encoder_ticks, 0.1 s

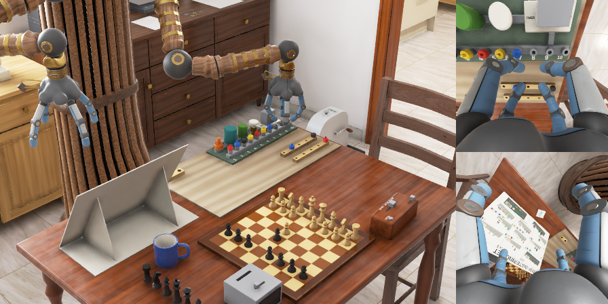R joints 96 78 -90 129 80 -97 -58, 451 -498 1090, 0 0 -100, 0 100 0, 195, tips 0 -110 179, 109 0 179, 0 109 179, -109 0 179. L joints -41 46 90 101 -48 -98 -102, 593 393 856, -3 0 -100, -72 69 2, 50, tips 0 35 178, 34 1 178, -1 -34 178, -35 -1 178. Torso joints 446. Base. Camera 2088 -1455 2042, -61 62 -49, 72 70 -1
3136,2933,1021,3510,2960,941,1391,195,0,-110,179,109,0,179,0,109,179,-109,0,179,1585,2570,3074,3200,1507,928,890,50,0,35,178,34,1,178,-1,-34,178,-35,-1,178,446,0,0,2048

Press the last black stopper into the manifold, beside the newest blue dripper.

3138,2934,1021,3511,2961,941,1390,195,0,-110,179,109,0,179,0,109,179,-109,0,179,1676,2591,3024,3116,1498,956,891,52,0,36,178,36,0,178,0,-36,179,-37,0,179,445,0,0,2048
